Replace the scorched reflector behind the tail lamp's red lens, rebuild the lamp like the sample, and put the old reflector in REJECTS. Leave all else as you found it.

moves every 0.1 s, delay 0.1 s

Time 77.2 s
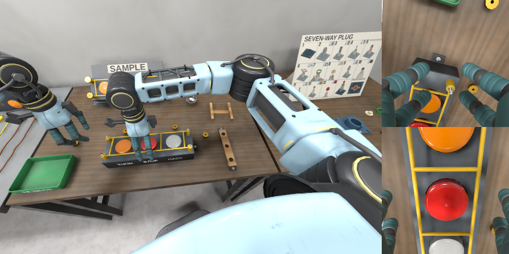C554 R455608317501600500489500599112t518434631i519566631m481566631r481434631e531552327 L404593315501600500464500593034t518525631i519475631m481475631r481524631e376542243

R501518500
R501521500500501501500
R501519500
R501514499
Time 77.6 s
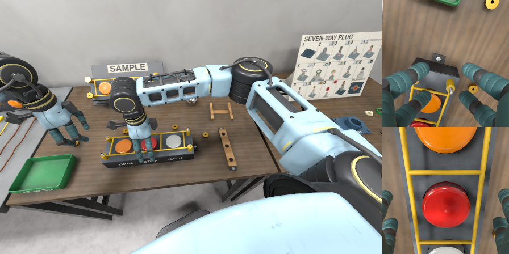C554 R455613317500600500490500599112t518434631i519566631m481566631r481434631e531555326 L404593315501600500464500593034t518525631i519475631m481475631r481524631e376542243

R502509499
R501505499
R501503499t500506500i500494500m500494500r500506500
Rt500513500i500488500m500488500r500512500
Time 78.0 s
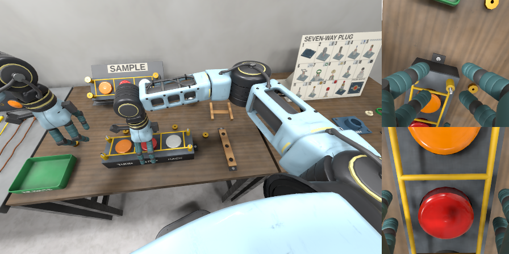C554 R455616317500600500490500600112t518434631i519566631m481566631r481434631e531556326 L404593315501600500464500593034t518525631i519475631m481475631r481524631e376542243

R501501499i500489500r500512500
Rt500504501i500494501m500494501r500506501
Rt500515504i500474504m500474504r500524504
Rt500530502i500453500m500453500r500545500
